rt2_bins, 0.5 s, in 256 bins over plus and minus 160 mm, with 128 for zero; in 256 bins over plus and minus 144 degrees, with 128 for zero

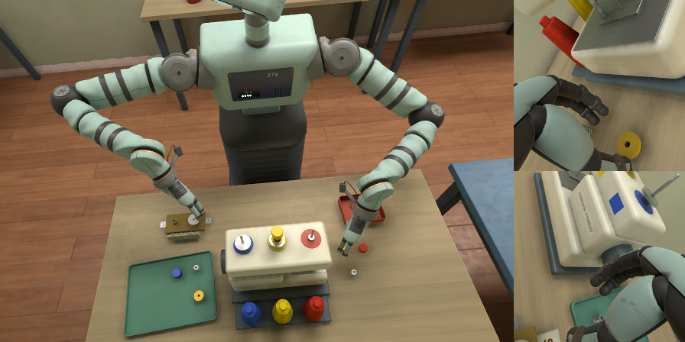R 431 -230 154, 1 0 -100, 76 65 1, 46, tips 13 10 104, 20 69 105, 5 69 105. L 534 206 53, 0 0 -100, -86 50 0, 45, tips 13 -10 105, 20 -68 105, 5 -68 105. Base. Camera 817 -31 903, -55 -1 -83, 7 100 -6

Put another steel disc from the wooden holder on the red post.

0 109 107 63 128 128 131 107 128 128 128 128 128 128 128 128 128 128 128 128 128 128 128 112 128 128 128 128 128 128 128 128 128 128 128 128
